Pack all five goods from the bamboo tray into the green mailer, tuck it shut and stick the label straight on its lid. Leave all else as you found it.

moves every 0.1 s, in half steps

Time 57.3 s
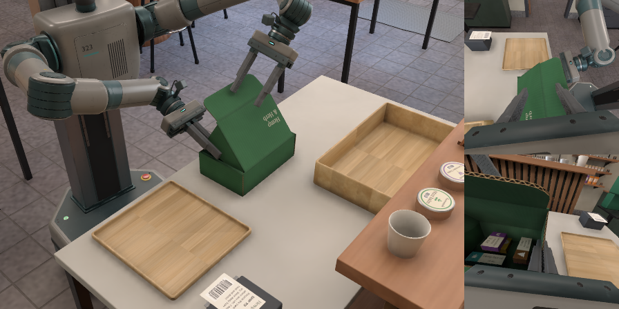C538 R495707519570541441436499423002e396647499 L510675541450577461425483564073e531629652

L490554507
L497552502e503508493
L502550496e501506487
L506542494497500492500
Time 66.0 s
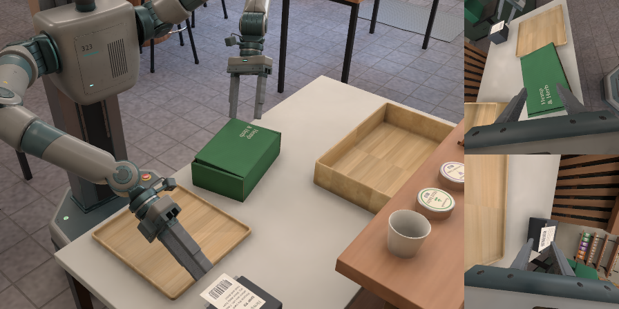C538 R488708417566550444538414467044e368650487 L509697547492580441420530552077e523611666

L374520453508480495500e481494391
L391526480505484497500e507530424
L422536494502486496500e523550444
L457542500e527552461
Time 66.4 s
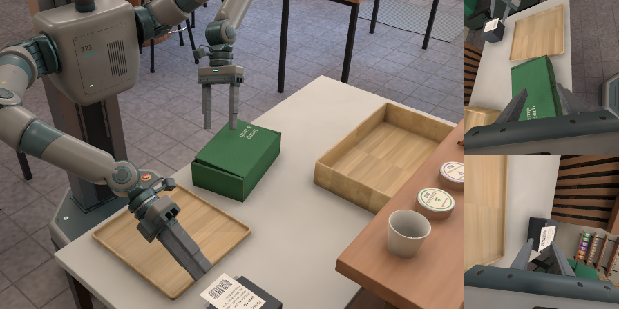C538 R488708417566550444538414467044e368650487 L492701541499583444417531546077e521611652

L479546501
L491548501
L497548502
L497548502
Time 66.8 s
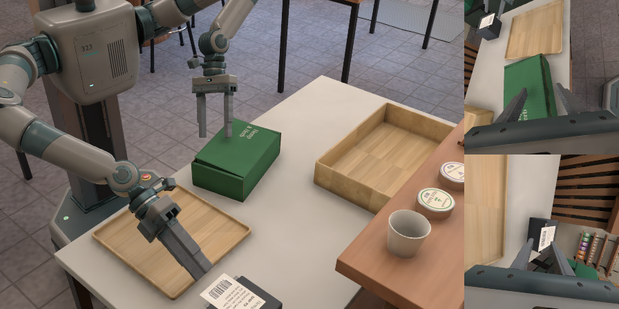C538 R488708417566550444538414467044e368650487 L490707541501582443416531544077e524617648

L498544501
L498530501e514530488
L499516503e510520493
L492488505
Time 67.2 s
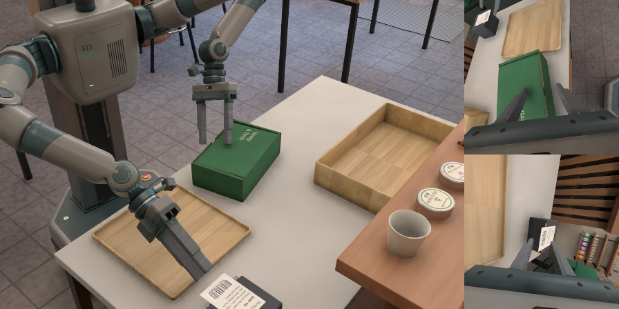C538 R488708417566550444538414467044e368650487 L489713541501582443416532544077e526621646

L486464512
L486434526
L496412541
L523416564
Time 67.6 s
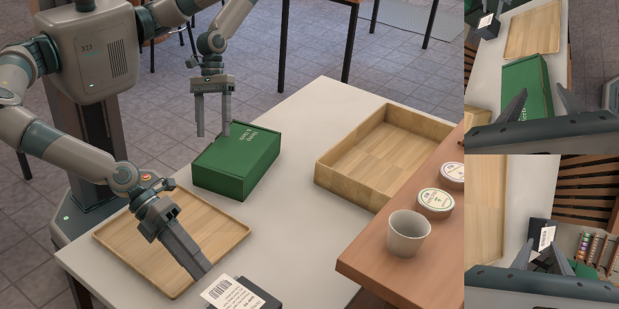C538 R488708417566550444538414467044e368650487 L488706543501582443416531544077e524616650

L551432581e512494621
L573448593
L585458597
L587460596
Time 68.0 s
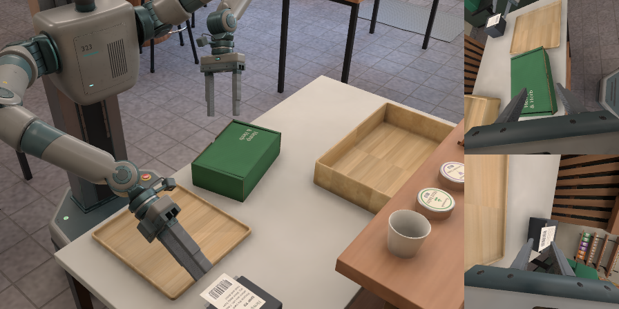C538 R488708417566550444538414467044e368650487 L497697556501582443416531544077e526615670

L582462592
L569468579e511548608
L553476563e508542581
L533486540e506530546
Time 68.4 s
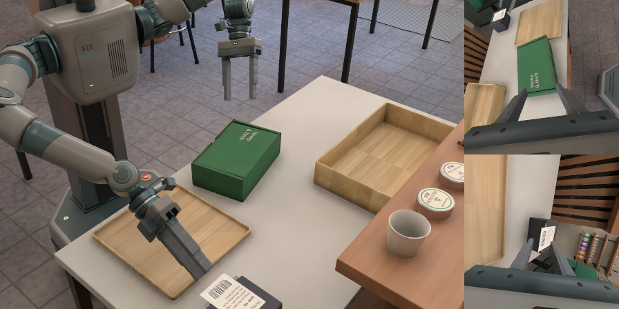C538 R488708418566550444538414467044e368650487 L509692569501582443416531544077e527622689

Le503514522
hold
L499496503500500500500
hold
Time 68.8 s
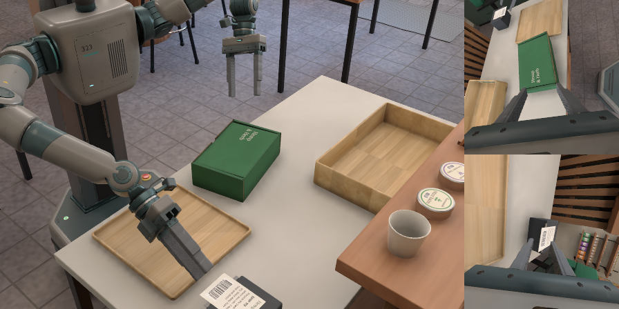C538 R488708417566550444538414467044e368650487 L511691571501582443416531544077e527624692

hold
R507504493504500507504e532498508
R516508485510500512506e555500514
R528508477512500514500
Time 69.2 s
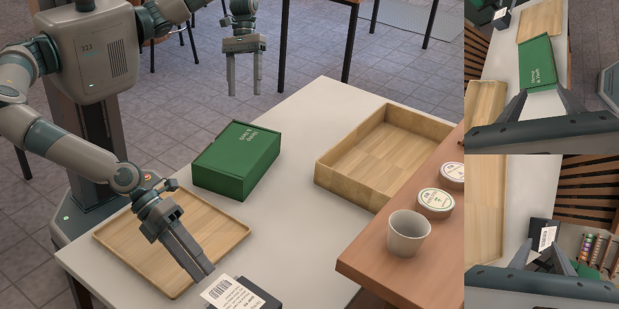C538 R489709416564553445540415465050e370649488 L511691571501582443416531544077e527624693

R534506475510500512500
R534502475
R530500476
R521498484
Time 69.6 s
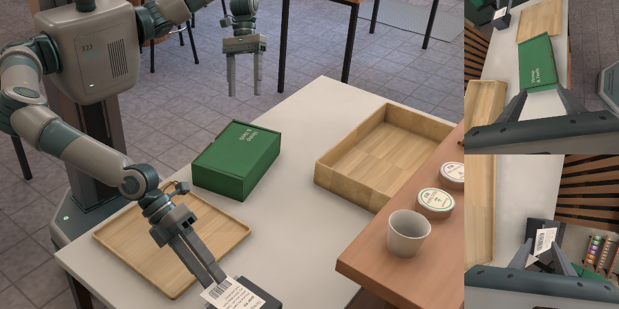C538 R494710412561559447545419462050e380652490 L511691571500582443416531544077e527624693

hold
hold
hold
hold
R496498501500500500460
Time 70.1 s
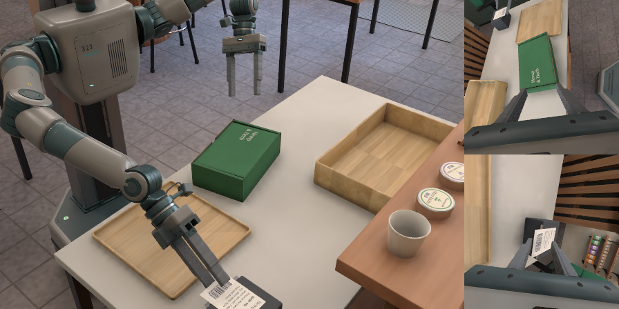C538 R496710411561559447545419462050e383654491 L511691571500582443416531544077e527624693

R497498502500500500460
R497498502500500500460
R501492497499500498478
hold
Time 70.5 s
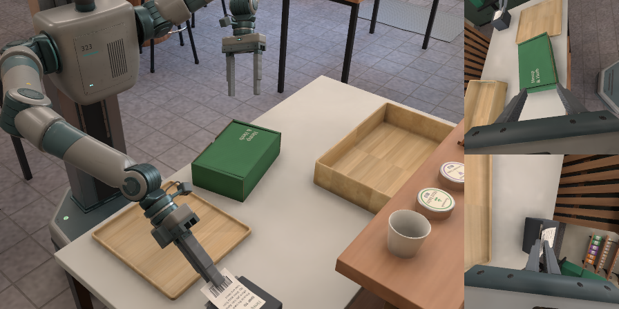C538 R495710411561559448545419462000e383654491 L511691571500582443416531544077e527624693

hold
R497488502
R497468502
R495442503
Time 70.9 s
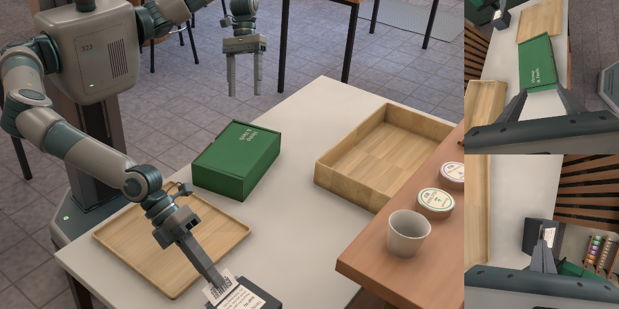C538 R496709411561559448545420461000e383654491 L511691571500582443416531544077e527624693

R494410506
R493398519
R494396538500498500500
R497410569500496500500
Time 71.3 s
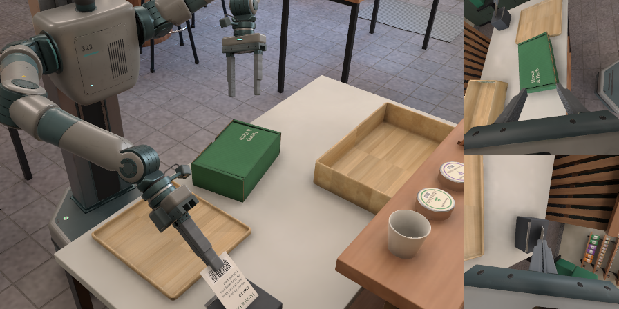C538 R495696412561559448545419461000e381647491 L511691571500582443416531544077e527624693

R502438606500494500500e464420511
R506466637500492500500
R507484653500492500500e468440509
R508492659500492500500e469464504
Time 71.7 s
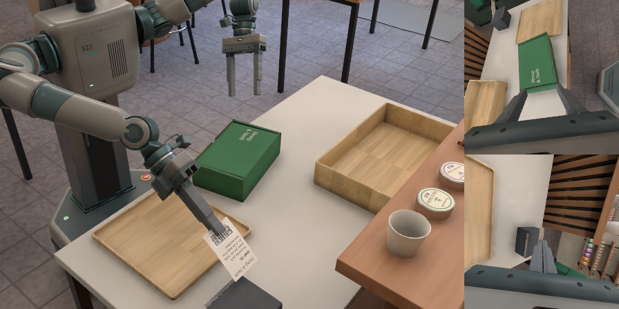C538 R496688430563559449546419464000e374634493 L511691571500582443416531544077e527624693

R508496659500492500500e478476503
R510494661502490499500e487476506
R510494661502490499500e498472511
R511494663502490499500
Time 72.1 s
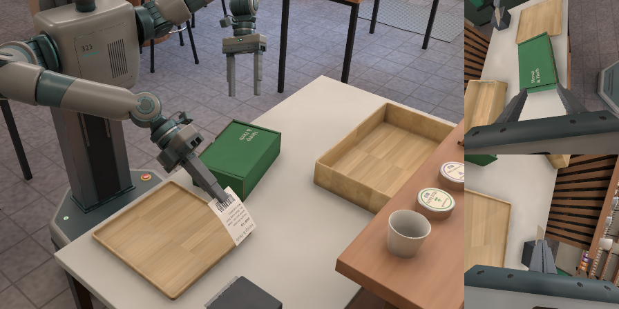C538 R498687454565559452547419466000e371629494 L511691571500582443416531544077e527624693

R511494663500492500500
R511496663501492502500
R512494662501492502500
R511494660501490502500e538472525
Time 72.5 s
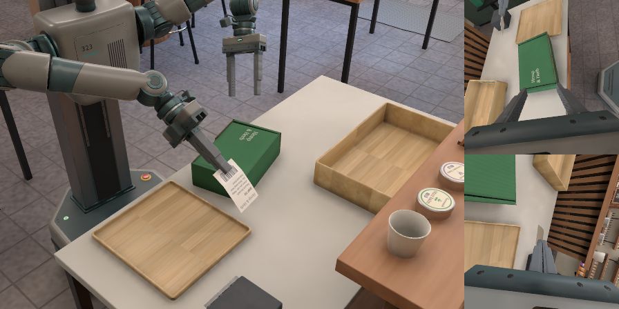C538 R500687479567559455549419468000e373625496 L511691571500582443416531544077e527624692

R511494660500490500500e543472529
R508494659500490500500e548470533
R508494659500490500500e555474536
R508494659e560474540
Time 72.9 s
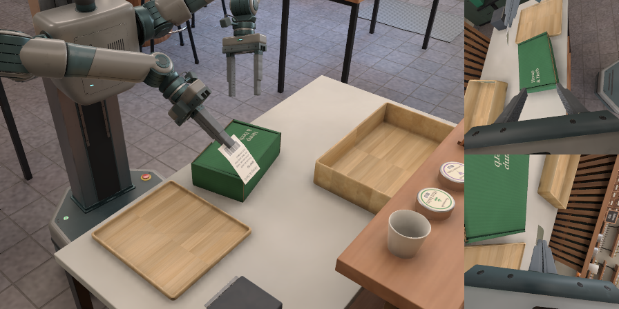C538 R502686500569559458550419470000e379621501 L511691571500582443416531544077e527624692

R508496659500492500500e564476544
R509496645500492500500e563478545
R508496622500492500500e554480539
R504496586
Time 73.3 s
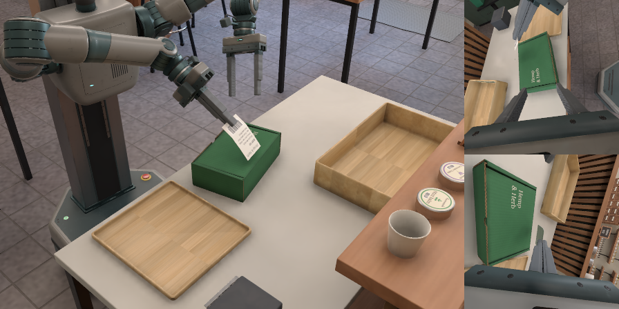C538 R503685526571559461552419472000e389617508 L511691571500582443416531544077e527624692

R500498550
R498498523
hold
hold
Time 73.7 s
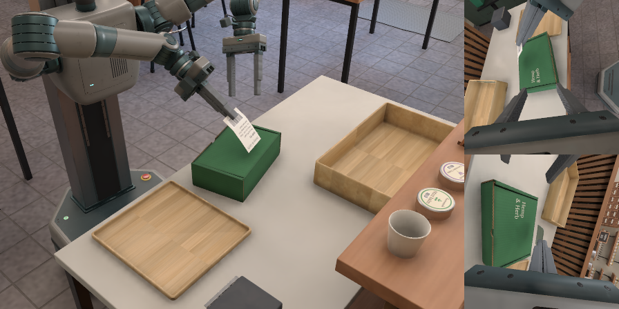C538 R504685532571559462552419473000e392616510 L511691571500582443416531544077e527624692

hold
R501516504
R503534508
R503548508
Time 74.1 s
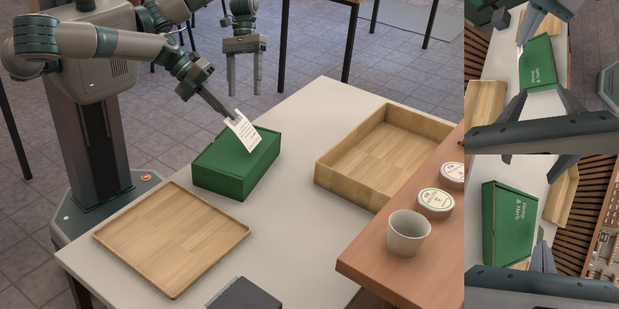C538 R504687532571559462552419473000e393617510 L511691571500582443416531544077e527624692

R500550507500502500500
R491548508
R479546511e516526495
R473546513e510524493
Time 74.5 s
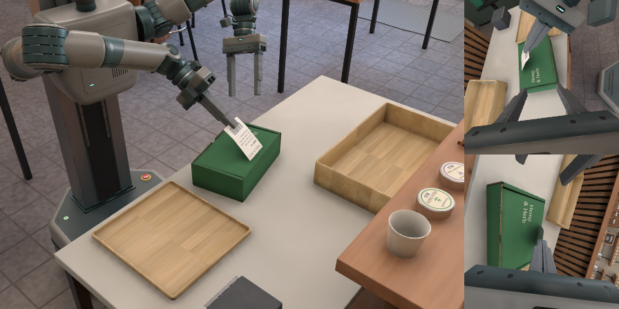C538 R504695534571559462552419472000e396622509 L511691571500582443416531544077e527624692

R469548515
R473550513
R478550510
R483546506
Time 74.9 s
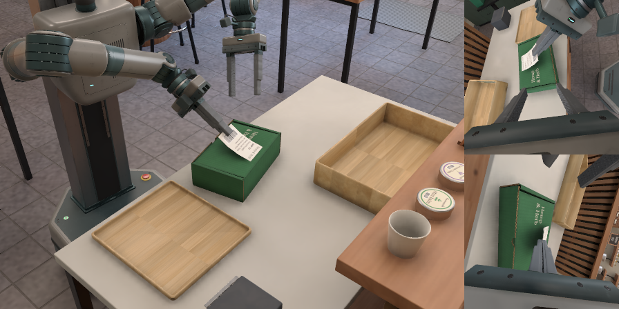C538 R500703536571559462552419473000e398626508 L511691571500582443416531544077e527624692

R489540505
R493526504
R495514503
hold
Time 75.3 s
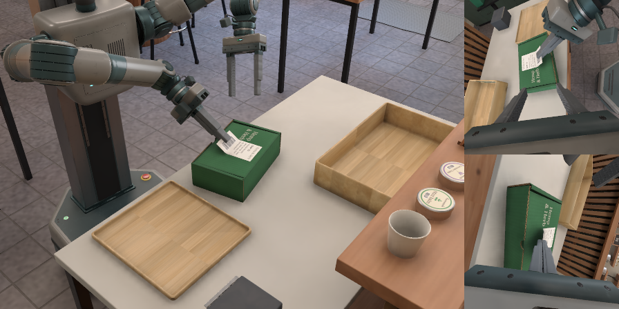C538 R499708536571559461552419472000e399630507 L511691571500582443416531544077e527624692

R497500502500500500512
hold
hold
hold
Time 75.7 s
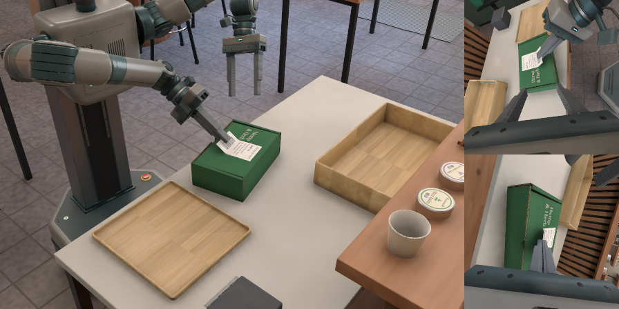C538 R499708536571559461552419472000e400630507 L511691571500582443416531544077e527624692

hold
hold
R494496502
R481486508e490484499
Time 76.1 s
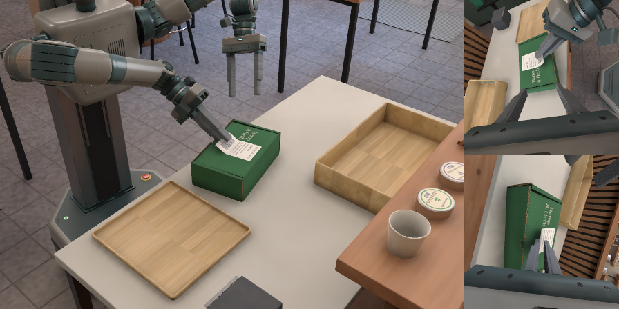C538 R499708536571559461552419472012e400630507 L511691571500582443416531544077e527624692

R467472515e482472502
R455460522502500503500e474458505
R449454524505500508500e467446507
R459460517510500520500e466442510
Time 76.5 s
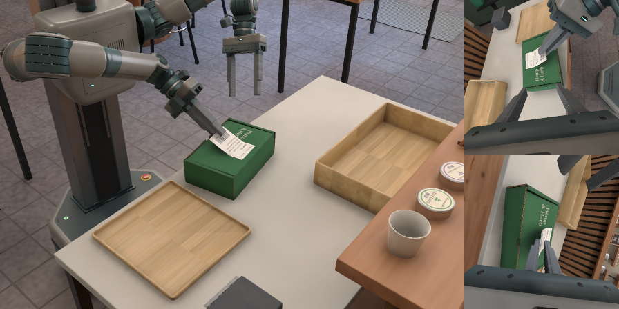C538 R493704539570560462553420472012e396625508 L511691571500582443416531544077e527624692

R474466508515500531500
R488472500521500539500
R494476499525498541500
R494476499522498538500
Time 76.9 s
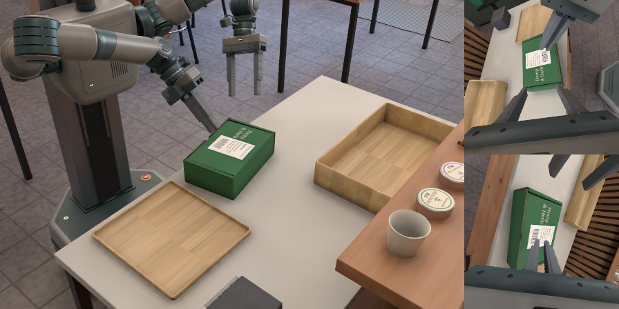C538 R491700539558575468566434465012e392616510 L511691571500582443416531544077e527624692

R496478501520498530500
R496484501513500520500
R497492502508500512500
hold
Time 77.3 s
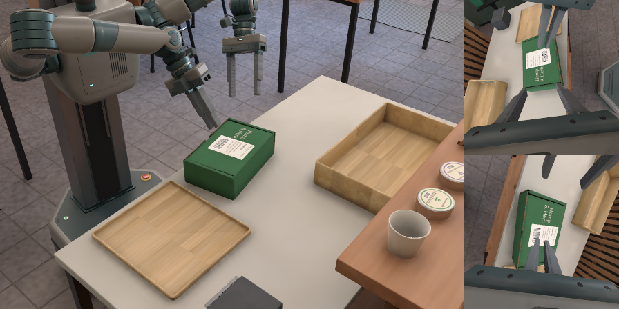C538 R490697539548584475574446460012e391614511 L511691571500582443416531544077e527624692

hold
R497498499
hold
R501498497
R515504490
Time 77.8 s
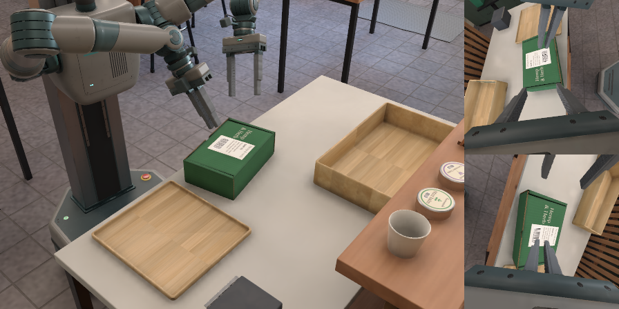C538 R490697539547585475575447460012e391614511 L511691571500582443416531544077e527624692

R533512481500502500488e525516505
R560522468500504500500e544528509
R581530456500506500500
R590534451500506500500
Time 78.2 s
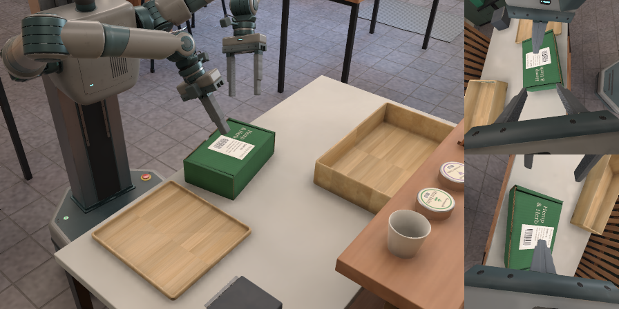C538 R500700535546585474575448459000e396617512 L511691571500582443416531544077e527624692

R586536453
R566536462499504498500
R545536473
R523532485
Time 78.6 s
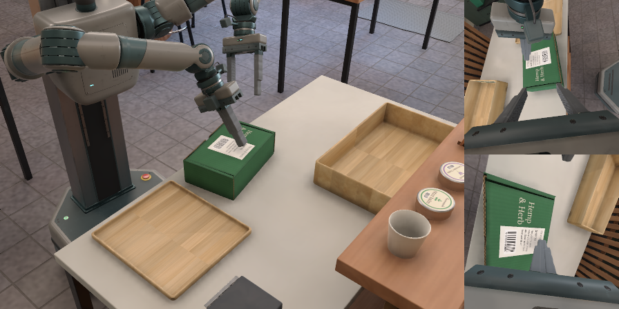C538 R510706529545585474574448457000e404624514 L511691571500582443416531544077e527624692

R510532493
R503528498
R499526498
hold
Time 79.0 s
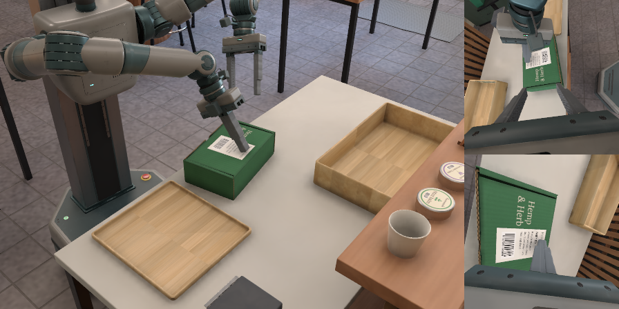C538 R511710528546585473573447457000e406627513 L511691571500582443416531544077e527624692

R496512501
R496496501
R494480502
R479474511e487480502
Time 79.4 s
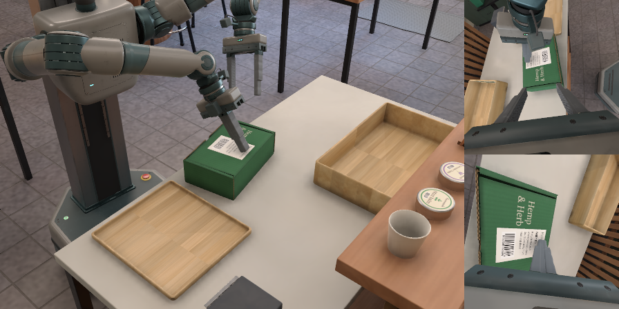C538 R511709528546585473573447457000e406627513 L511691571500582443416531544077e527624692

R461474521e478472500
R449484528e476474496
R449498528e480482494
R464512521
